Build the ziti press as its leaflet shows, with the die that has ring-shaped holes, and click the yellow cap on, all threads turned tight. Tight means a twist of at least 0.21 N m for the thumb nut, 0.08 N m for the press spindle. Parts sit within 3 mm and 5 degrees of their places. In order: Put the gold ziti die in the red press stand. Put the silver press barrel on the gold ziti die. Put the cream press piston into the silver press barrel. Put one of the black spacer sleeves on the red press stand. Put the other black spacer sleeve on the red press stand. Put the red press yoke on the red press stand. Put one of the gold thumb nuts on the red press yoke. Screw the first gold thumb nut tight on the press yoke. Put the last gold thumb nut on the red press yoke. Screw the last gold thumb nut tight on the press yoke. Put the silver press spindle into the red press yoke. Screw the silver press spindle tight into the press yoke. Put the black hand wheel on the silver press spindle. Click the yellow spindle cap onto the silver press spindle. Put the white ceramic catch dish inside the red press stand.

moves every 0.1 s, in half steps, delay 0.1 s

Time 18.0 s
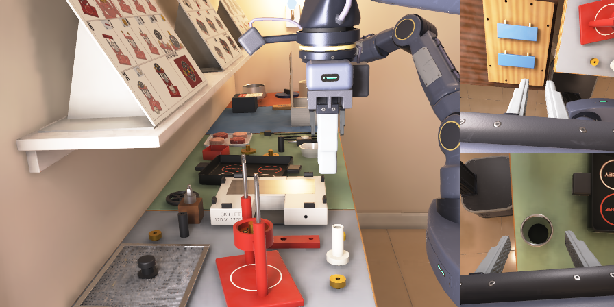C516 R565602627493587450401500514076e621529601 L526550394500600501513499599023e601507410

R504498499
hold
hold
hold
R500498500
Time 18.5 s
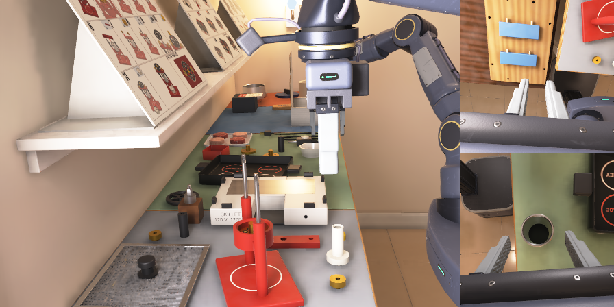C516 R566602627493587451401500514076e621528601 L526550394500600500513500599023e601507410

hold
hold
hold
R500512492
R500524484
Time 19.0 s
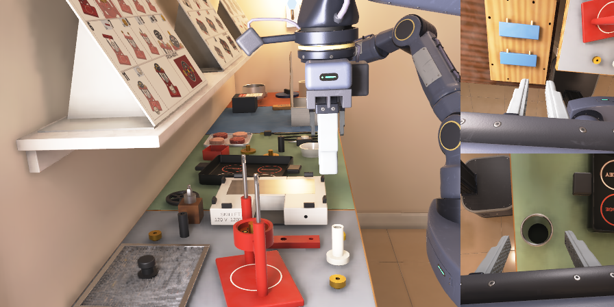C516 R565602627493587451401500514076e621529601 L526550394500600500513500599023e601507410

R500530482
R499530480
R500528482
R501522485
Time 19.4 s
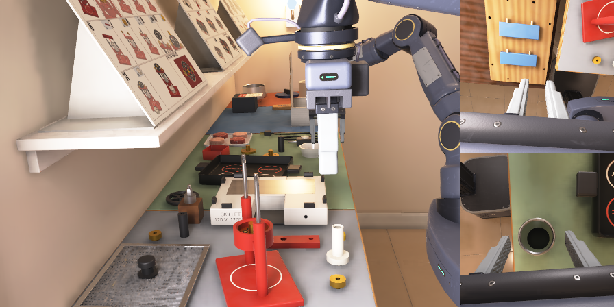C516 R565609623493587450401500514076e621529601 L526550394500600500513500599023e601507410

R502512491
hold
hold
hold
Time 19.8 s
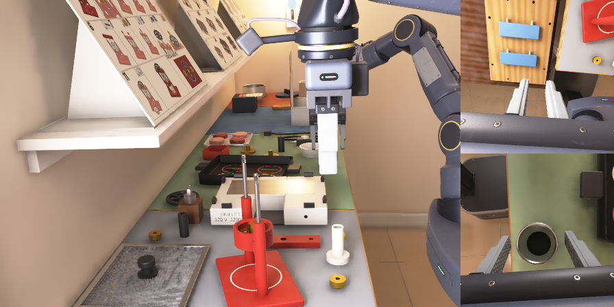C516 R565611621493587451401500514076e621529601 L526550394500600500513500599023e601507410

R500498500500498500470
hold
hold
hold
hold
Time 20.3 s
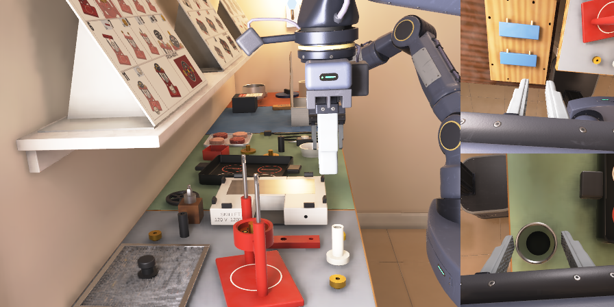C516 R565611622493587450401500513054e621529601 L526550394500600500513500599023e601507410

hold
R501488496500502500500
R500470490
R493456471500506500500 L501500498
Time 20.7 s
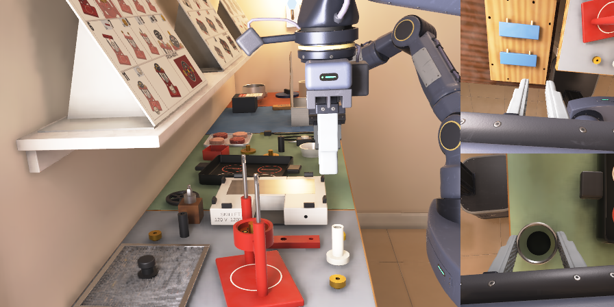C516 R565610621493587450401500514054e621528600 L526550394500600500513500599023e601507410

R484454442500512500500
R478460419500516500500
R474462405500520500500
R471462400500522500500
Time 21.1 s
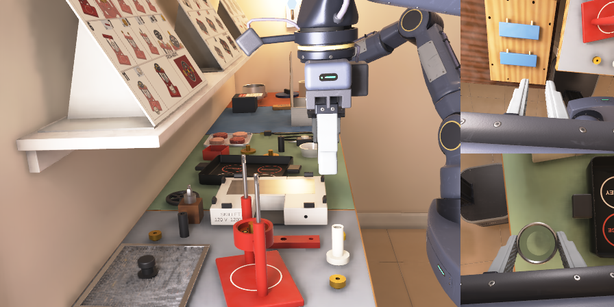C516 R560602608488587452403500523054e624518591 L526550394500600500513500599023e601507410

R471462398500522500500
R471462398498522500500
R473462400498520500500
R471462400500520500500
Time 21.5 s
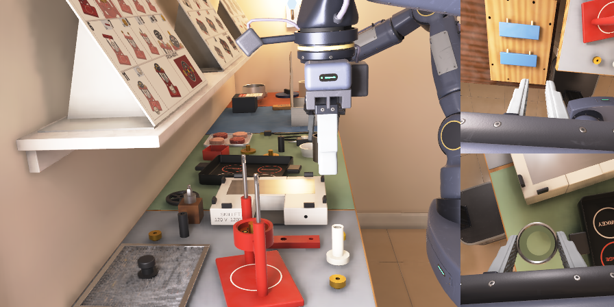C516 R554595587481587454408500539054e629510580 L526550394500600500513500599023e601507410

R472464402500522500500
R471464400498522500500
R473464400498522500500
R472464402500520500500
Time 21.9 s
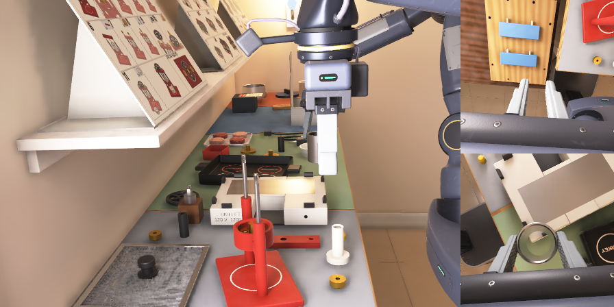C516 R547588566474587457415500553054e633506572 L526550394500600500513500599023e601507410

R471462400500520500500
R472464404500522500500
R474468403498522500500
R473470398498524500500
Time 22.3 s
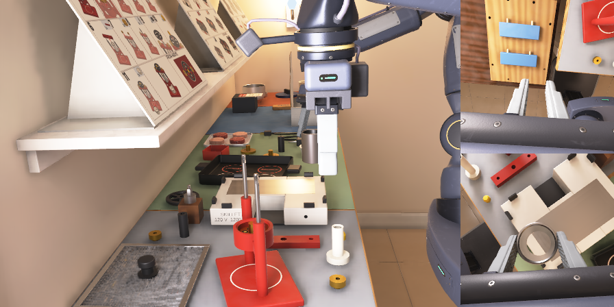C516 R541581544468587463425500566054e634506570 L526550394500600500513500599023e601507410

R473474400500524500500
R470478396500524500500
R471480398499526502500
R473484400499526502500e430510499
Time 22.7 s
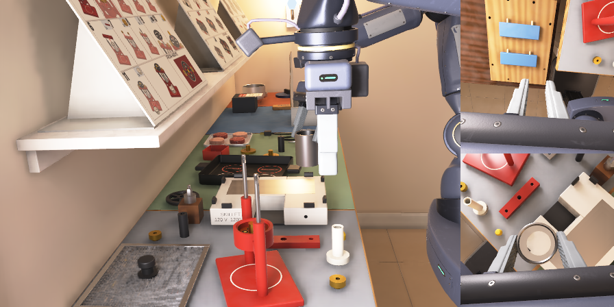C516 R534577523462587469437500577054e625507571 L526550393500600500513500599023e601507410

R473488398498528500500e419510487
R472492398498528500500
R475496399498528500500
R475498399498528500500
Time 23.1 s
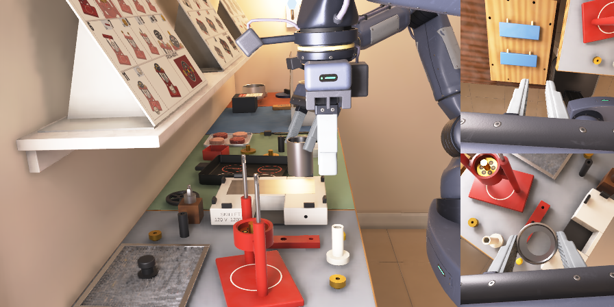C516 R528575501456587477453500588054e608508565 L526550393500600500513500599023e601507410

R473500398500528500500
R473500400500528500500
R473500398498528500500
R464500404498524500500
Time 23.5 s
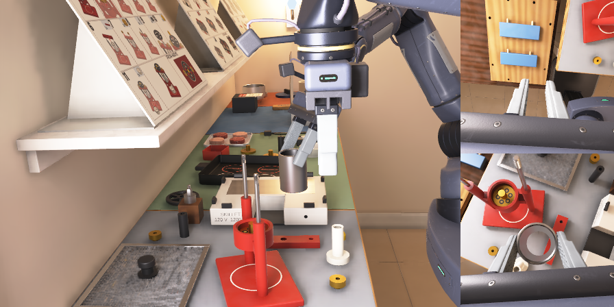C516 R521576478453587487472500596054e593511547 L526550393500600500513500599023e601507410

R448500414499518502500
R433498430499512502500
R427498448
R440506467500502500500
